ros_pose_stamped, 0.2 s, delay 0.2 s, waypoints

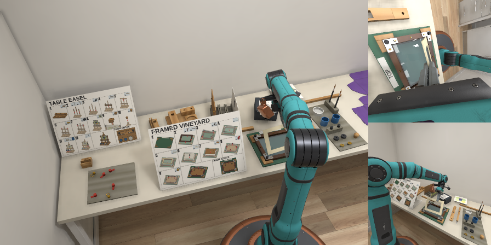R 476 -166 917, -57 -8 -82, -82 -3 57, 1. Base. Camera -475 451 2008, 70 -10 -70, -20 -98 -6
pose: {position: {x: 0.4757, y: -0.1662, z: 0.9174}, orientation: {x: 0.691, y: -0.656, z: -0.187, w: 0.238}}
gripper: {position: 0.0015}
base: {forward: 0.0000, left: 0.0000, turn_left: 0.000}

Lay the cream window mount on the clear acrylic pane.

pose: {position: {x: 0.4720, y: -0.1657, z: 0.9034}, orientation: {x: 0.686, y: -0.663, z: -0.197, w: 0.224}}
gripper: {position: 0.0000}
